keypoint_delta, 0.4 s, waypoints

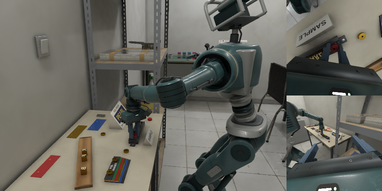R 349 248 1508, -77 7 -63, -63 -26 74, 110. L -47 496 924, 0 100 0, -78 0 -63, 24. Base. Camera 534, 0 31 95, 100 1 0

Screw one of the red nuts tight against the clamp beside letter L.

R500500500 L500500500488500491512500510
